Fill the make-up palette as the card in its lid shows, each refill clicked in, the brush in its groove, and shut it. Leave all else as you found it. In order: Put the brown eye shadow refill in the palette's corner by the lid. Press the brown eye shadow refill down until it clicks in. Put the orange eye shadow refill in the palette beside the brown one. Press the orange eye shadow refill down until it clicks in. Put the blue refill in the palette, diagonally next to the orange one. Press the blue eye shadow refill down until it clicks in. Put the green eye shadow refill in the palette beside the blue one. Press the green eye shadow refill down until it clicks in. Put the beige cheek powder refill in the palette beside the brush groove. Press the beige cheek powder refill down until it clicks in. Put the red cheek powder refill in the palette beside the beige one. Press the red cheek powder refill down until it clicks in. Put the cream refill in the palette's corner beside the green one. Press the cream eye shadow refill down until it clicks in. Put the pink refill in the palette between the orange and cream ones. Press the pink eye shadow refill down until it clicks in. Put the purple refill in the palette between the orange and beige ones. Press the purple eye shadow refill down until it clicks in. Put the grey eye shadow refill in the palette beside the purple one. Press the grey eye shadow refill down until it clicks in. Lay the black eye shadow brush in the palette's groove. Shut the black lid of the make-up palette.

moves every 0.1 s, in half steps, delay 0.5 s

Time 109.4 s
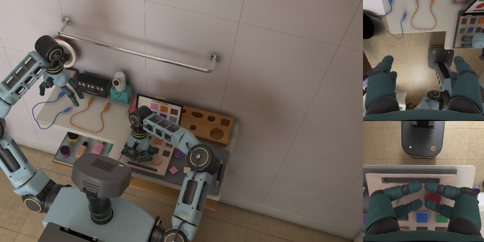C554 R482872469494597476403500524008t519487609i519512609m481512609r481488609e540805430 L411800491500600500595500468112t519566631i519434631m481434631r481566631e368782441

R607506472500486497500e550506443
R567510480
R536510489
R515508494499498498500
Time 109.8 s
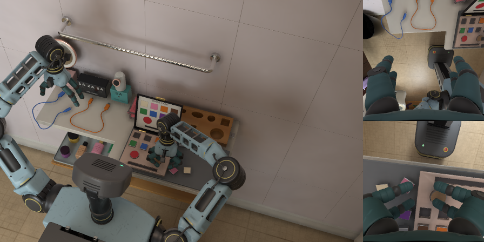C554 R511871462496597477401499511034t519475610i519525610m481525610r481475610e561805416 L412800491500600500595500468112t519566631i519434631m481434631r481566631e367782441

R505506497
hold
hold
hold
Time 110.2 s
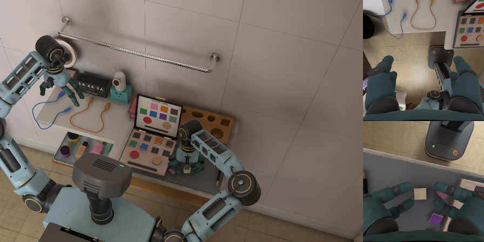C554 R526873458498597478400499505035t519474610i519525610m481526610r481474610e568806407 L412800491500600500595500468112t519566631i519434631m481434631r481566631e367782441

hold
hold
R497500500
hold
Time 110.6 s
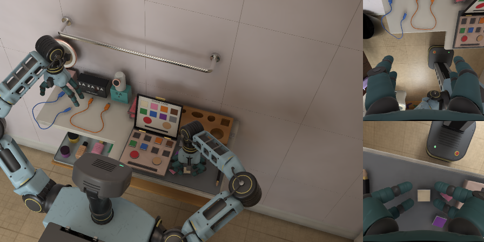C554 R527874458499597477400500505035t519474610i519526610m481526610r481474610e568806407 L412800491500600500595500468112t519566631i519434631m481434631r481566631e367782441

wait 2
R500510497
R500522497
R500524497
R500518500t500504499i500496499m500496499r500504499
R500510500
Ri500496499
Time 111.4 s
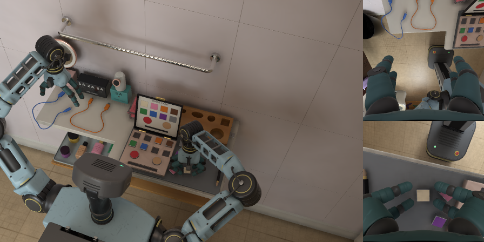C554 R526874458499597477400500505035t519474610i519526610m481526610r481474610e568806408 L412800491500600500595500468112t519566631i519434631m481434631r481566631e367782441

Ri500499499m500499499r500501499
Rt500502499i500497498m500496498r500504498
Rt500503499i500496498m500495498r500505498
Rr500505498
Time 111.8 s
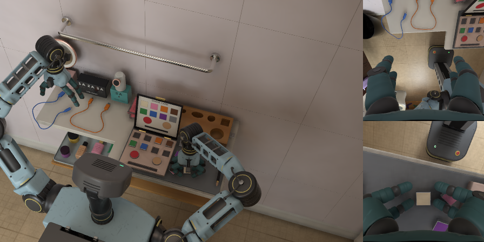C554 R527878458499597477400500505031t519476610i519524610m481524610r481476610e568808408 L412800491500600500595500468112t519566631i519434631m481434631r481566631e367782441

Rt500502499i500497499
hold
hold
R499496498i500499500m500496498
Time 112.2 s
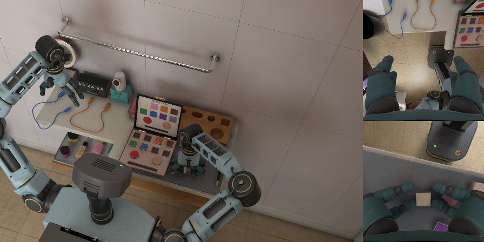C554 R527878458499597477400500505026t519479609i519521608m481521608r481479609e568808408 L412800491500600500595500468112t519566631i519434631m481434631r481566631e367782441

R496484501
R487472506502500499500
R467468523502504499500
R444472542503508500500
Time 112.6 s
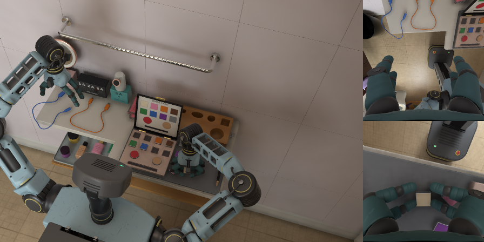C554 R527878458499597477400500505020t519481608i519518607m481520608r481480608e568808408 L412800491500600500595500468112t519566631i519434631m481434631r481566631e367782441

R413480564503512500500
R389488582504514499500
R366494598507516500500
R354498605507518500500
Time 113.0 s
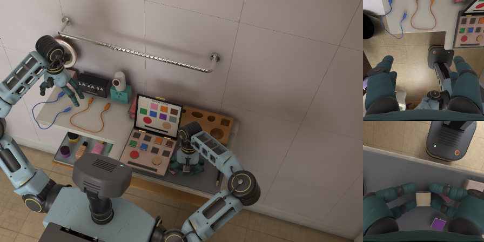C554 R524874460499597478400500505019t519482608i519517607m481520608r481480608e567806410 L412800491500600500595500468112t519566631i519434631m481434631r481566631e367782441

R354500605507520500500
R363502598507518500500
R388504581508514501500
R413506561508512501500
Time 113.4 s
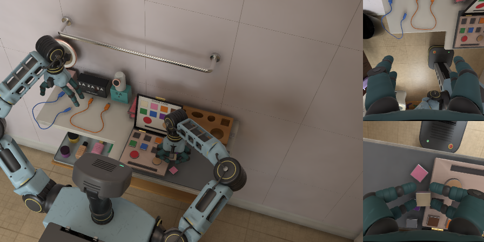C554 R506871474498598479401501513019t519482608i519517607m481520608r481480608e551806424 L412800491500600500595500468112t519566631i519434631m481434631r481566631e367782441

R444508539
R470510521504504499500
R489510508
R497506502
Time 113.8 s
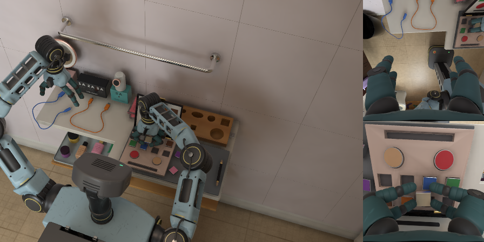C554 R481872492496598482403501524019t519482608i519517607m481520608r481480608e524812437 L411800492500600500595500468112t519566631i519434631m481434631r481566631e367782441

hold
hold
R503500498
hold
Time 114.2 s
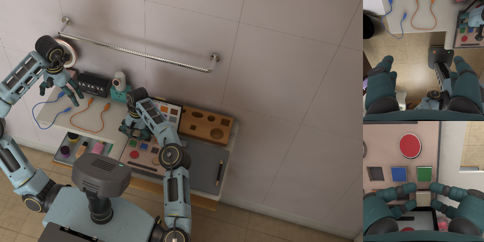C554 R473873498496599484404500527019t519482608i519517607m481520608r481480608e512817439 L411800491500600500595500468112t519566631i519434631m481434631r481566631e368782441

hold
hold
hold
hold
R501498494
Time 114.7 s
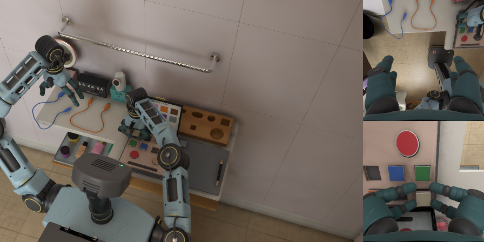C554 R473874498496599485404500527019t519482608i519517607m481520608r481480608e512817439 L411800491500600500595500468112t519566631i519434631m481434631r481566631e367782441

hold
R502498496
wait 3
R502504496
R501508494
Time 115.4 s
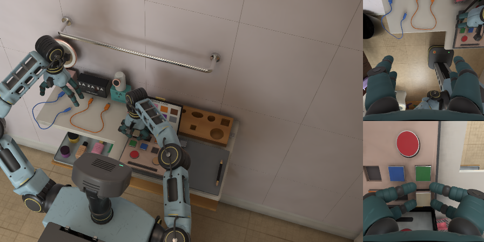C554 R474874498496599485404500527019t519482608i519517607m481520608r481480608e512817439 L411800491500600500595500468112t519566631i519434631m481434631r481566631e368782441

R503508493
R501504492
Rt500499501i500502501m500499499r500501499
Rt500495502i500506502m500503501r500498501
Rt500493502i500508503m500505501r500495501
Ri500507502m500505501r500495501
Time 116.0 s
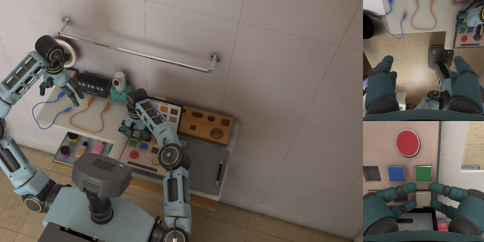C554 R474875498496599485404500527019t519482608i519517607m481520608r481480608e513817439 L411800491500600500595500468112t519566631i519434631m481434631r481566631e368782441

Rm500504501r500496501
Rm500502501
hold
R500496497500502500500
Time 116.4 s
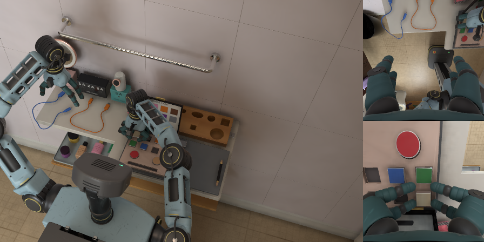C554 R474875497496599485404500527027t519477609i519521609m481522609r481478609e514817439 L411800491500600500595500468112t519566631i519434631m481434631r481566631e368782441

R499486491494502502500
R498476487488500504500t500505499i500495499m500495499r500505499
R498480487485500506500t500511499i500488499m500489499r500511499
R499490491486500505500t500512499
Rt500507500i500493500
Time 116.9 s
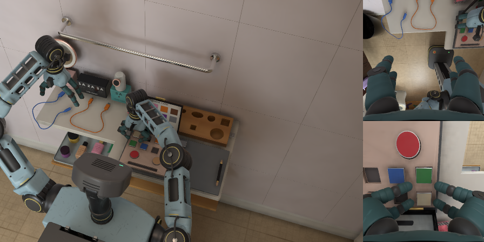C554 R474875497496599485404500528034t519475610i519525610m481526610r481474610e514817439 L411800491500600500595500468112t519566631i519434631m481434631r481566631e368782441

Rt500502499i500497498m500496498r500504498
Rt500503500i500496500m500496500r500504500
Rt500501500i500499500m500499500r500501500
Rt500502499i500497499m500497499r500503499
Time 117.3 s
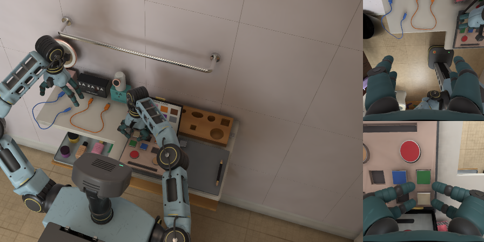C554 R473872496493597477404500528017t519484609i519517609m481518609r481482609e510819439 L411800491500600500595500468112t519566631i519434631m481434631r481566631e368782441

Rt500500501i500499500m500499500r500501500
R502508496t500502500i500497499m500497499r500503499
R502522496t500500501i500501501m500500501r500500501
R502532496t500501499i500498499m500498499r500502499
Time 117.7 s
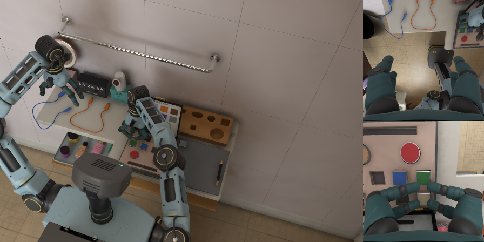C554 R473872496493597475404500528008t519488608i519512608m481513609r481487608e508820439 L411800491500600500595500468112t519566631i519434631m481434631r481566631e368782441

R500534497t500500501i500501501m500501501r500499501
R500534497t500502499i500498499m500498500r500502500
Rt500502499i500497499m500498502r500502502
hold
R503524498t500501499
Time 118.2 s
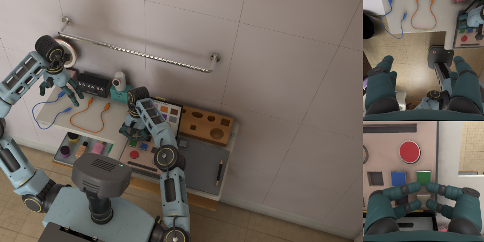C554 R473874496493597476404500528006t519489609i519511608m481511607r481489607e509820439 L411800491500600500595500468112t519566631i519434631m481434631r481566631e368782441

hold
hold
R505518497
R505500497
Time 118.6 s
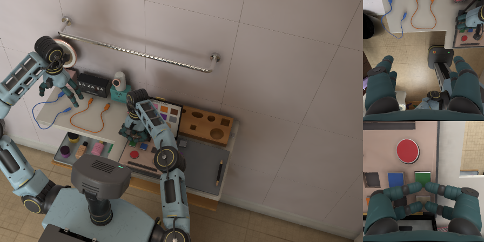C554 R473876496493597478404500528002t519491608i519509607m481509602r481492602e509821439 L411800491500600500595500468112t519566631i519434631m481434631r481566631e368782441

R505480497
R507474493494496502500
R513476484496492501500t500499502i500503502m500503505r500497505
R529482468498482501500m500502503
R549488451498468501500t500493502i500508502m500508502r500492502
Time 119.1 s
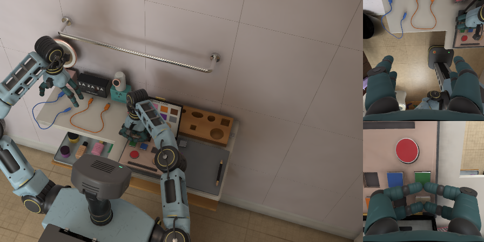C554 R473876496493597478404500528001t519491607i519508607m481508602r481492602e510821439 L411800491500600500595500468112t519566631i519434631m481434631r481566631e368782441

R577492429498452501500t500484501i500516502m500516501r500484501e611452481
R598494410496436501500m500514501
R616496394494424499500
R625496386494418499500
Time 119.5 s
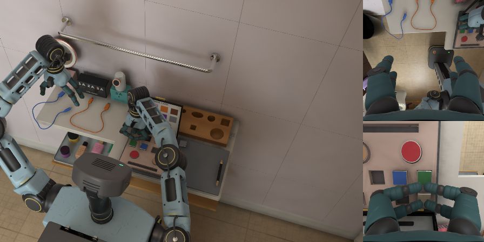C554 R474872495494597475403500525002t519490608i519509608m481510608r481491608e513818439 L411800492500600500595500468112t519566631i519434631m481434631r481566631e368782441

R623498390494418499500
R614498398494424499500
R595500416496436498500
R573504434496450498500
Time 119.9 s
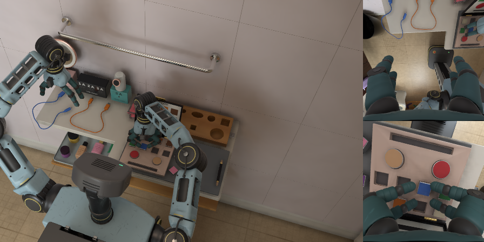C554 R488871482502597474400500493031t519476610i519523610m481523610r481477610e536809433 L411800492500600500595500468112t519566631i519434631m481434631r481566631e368782441

R548508457496466498500
R527510476498480497500
R512510489
R505508497
